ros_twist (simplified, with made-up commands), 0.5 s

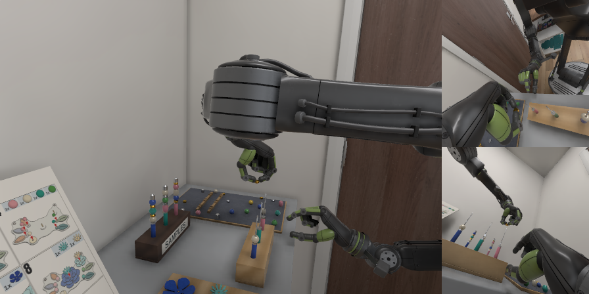R 415 157 58, 69 68 -26, 31 5 95, 15, tips 15 26 125, 15 68 125, 7 43 74, -10 40 66, -22 39 60. L 474 240 171, 0 1 -100, 22 98 1, 1, tips 18 -34 106, 18 -57 108, 6 -44 64, -10 -41 57, -22 -41 52. Base. Camera -19 677 404, 82 -54 -21, -54 -84 3

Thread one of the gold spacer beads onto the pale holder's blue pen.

right_twist: {linear: {x: 0.000, y: 0.000, z: 0.000}, angular: {x: 0.00, y: 0.00, z: 0.00}}
right_gripper: {position: 0.015}
right_thumb: {thumb_x: 0.000, thumb_y: 0.000, thumb_z: 0.000}
right_index: {index_x: 0.000, index_y: 0.000, index_z: 0.000}
right_middle: {middle_x: 0.000, middle_y: 0.000, middle_z: 0.000}
right_ring: {ring_x: 0.000, ring_y: 0.000, ring_z: 0.000}
right_little: {little_x: 0.000, little_y: 0.000, little_z: 0.000}
left_twist: {linear: {x: -0.140, y: 0.113, z: 0.002}, angular: {x: 0.00, y: 0.01, z: -0.70}}
left_gripper: {position: 0.000}
left_thumb: {thumb_x: 0.000, thumb_y: 0.000, thumb_z: 0.000}
left_index: {index_x: 0.000, index_y: 0.000, index_z: 0.000}
left_middle: {middle_x: 0.000, middle_y: 0.000, middle_z: 0.000}
left_ring: {ring_x: 0.000, ring_y: 0.000, ring_z: 0.000}
left_little: {little_x: 0.000, little_y: 0.000, little_z: 0.000}
cmd_vel: {linear: {x: 0.000, y: 0.000}, angular: {z: 0.000}}
